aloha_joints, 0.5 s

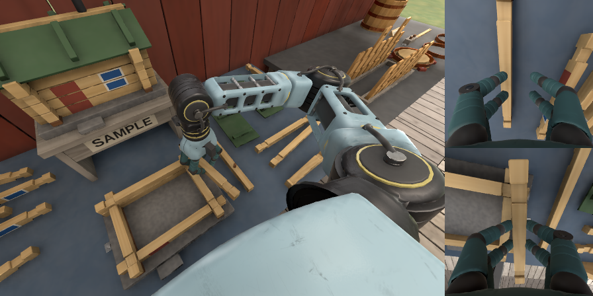R joints 73 50 -72 131 -96 101 -21, 348 -138 915, 0 0 -100, 17 -98 0, 15, tips 19 -15 129, 19 16 130, -19 16 129, -19 -15 129. L joints 105 83 -116 92 -88 78 19, 431 490 856, 0 0 -100, 98 18 0, 34, tips 18 25 131, 19 -26 131, -19 -26 131, -19 26 131. Torso joints 647. Base. Camera 112 -40 1337, 48 -33 -81, -57 -82 0
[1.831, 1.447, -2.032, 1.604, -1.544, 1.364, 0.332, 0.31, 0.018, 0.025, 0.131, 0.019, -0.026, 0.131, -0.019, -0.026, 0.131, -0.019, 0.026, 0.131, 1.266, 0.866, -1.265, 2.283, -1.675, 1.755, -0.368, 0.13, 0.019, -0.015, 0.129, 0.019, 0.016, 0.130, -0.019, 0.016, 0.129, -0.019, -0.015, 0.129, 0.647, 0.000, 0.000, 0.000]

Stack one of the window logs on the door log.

[1.838, 1.457, -2.029, 1.626, -1.554, 1.373, 0.346, 0.31, 0.018, 0.025, 0.131, 0.019, -0.026, 0.131, -0.019, -0.026, 0.131, -0.019, 0.026, 0.131, 1.264, 0.884, -1.260, 2.297, -1.672, 1.751, -0.373, 0.00, 0.019, 0.007, 0.118, 0.019, -0.022, 0.103, -0.019, -0.022, 0.104, -0.019, 0.023, 0.102, 0.647, 0.029, 0.083, -0.189]
